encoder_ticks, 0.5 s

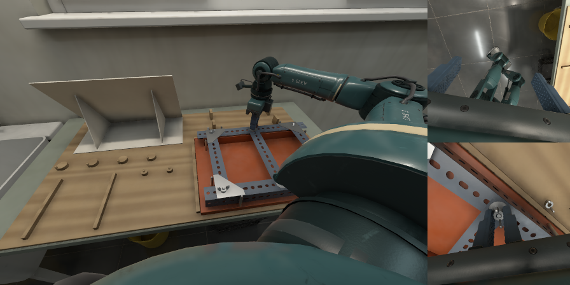R joints 53 83 -53 95 -94 90 -11, 398 -498 92, 0 0 -100, 36 -93 0, 15. L joints 170 85 -134 125 -64 115 -98, 278 366 289, 1 0 -100, 62 -78 1, 110. Torso joints 418. Base. Head -39 43. Camera 94 -52 481, 57 -46 -68, -63 -78 0
2650,2996,1441,3134,978,3072,1928,15,3985,3017,520,3470,1322,3358,930,110,418,0,0,2048,1605,2537

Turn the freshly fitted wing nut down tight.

2630,2997,1463,3139,976,3073,2710,0,3985,3019,520,3470,1322,3359,930,110,418,0,0,2048,1604,2537
